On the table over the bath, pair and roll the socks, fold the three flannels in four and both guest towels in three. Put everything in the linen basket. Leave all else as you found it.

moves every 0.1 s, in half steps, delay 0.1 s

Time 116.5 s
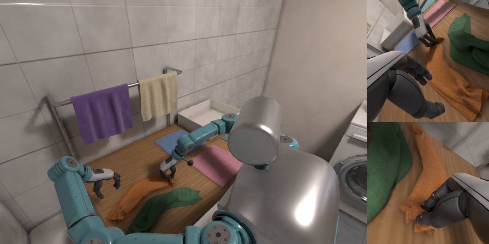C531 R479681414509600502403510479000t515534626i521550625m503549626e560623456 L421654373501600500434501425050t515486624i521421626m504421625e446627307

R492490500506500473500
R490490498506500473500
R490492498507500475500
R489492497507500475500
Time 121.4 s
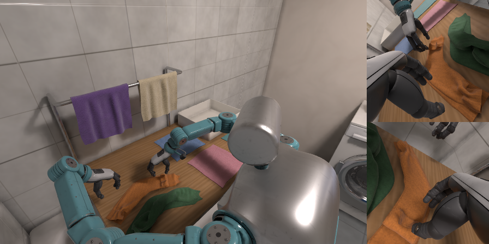C531 R471668412499600500402499479045t515517624i521577625m504577625e559620456 L421654373501600500434501425050t515486624i521421626m504421625e446627307

R555502513499500501500e549496528
R549508510499500501500
R543510509500500503500
R531510507
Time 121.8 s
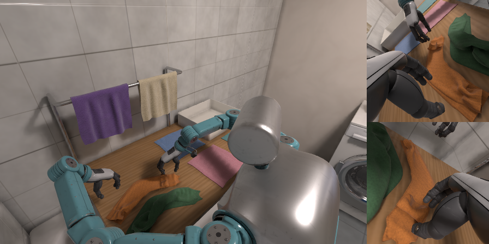C531 R482669415498600499402498479045t515517624i521577625m504577625e569621461 L421654373501600501434501425050t515486624i521421626m504421625e446627307

R521508505
hold
R503502500
hold
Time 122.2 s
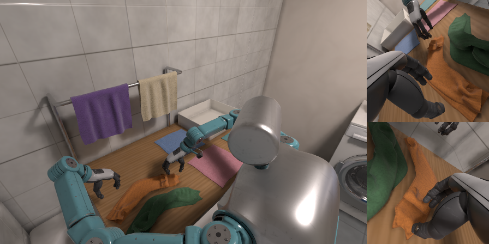C531 R486670416497600499402497479045t515517624i521577625m504577625e572621462 L421654373501600500434501425050t515486624i521421626m504421625e446627307

hold
R503506500498500504500t500501500i500499500m500499500
R504512499498500507500
R504522499497500511500t500501500
R504528499496500514500i500499500
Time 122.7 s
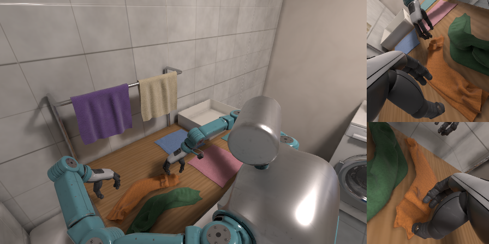C531 R487672415494600498402493479043t515518624i521576625m504576625e574624463 L421654373501600500434501425050t515486624i521421626m504421625e446627307

R504530499496500514500
R503530500496500514500
R497530500498500513500
R493528498500500508500
